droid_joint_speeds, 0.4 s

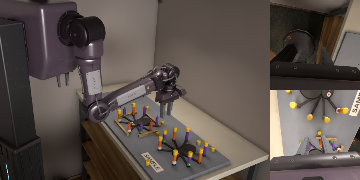R joints 1 1 25 109 1 -110 77, 408 -384 136, 0 0 -100, -98 22 0, 34. L joints -19 13 -8 128 29 -109 53, 334 240 136, 0 0 -100, 93 -36 0, 34. Torso joints 842. Base. Camera -590 -898 745, 75 52 -40, 59 -81 4

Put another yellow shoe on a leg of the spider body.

[-0.03, -0.02, -0.02, -0.01, 0.01, 0.04, 0.02, 0.69, 0.00, 0.00, 0.00, 0.00, 0.00, 0.00, 0.00, 0.69, 0.000, 0.000, 0.000, 0.000]
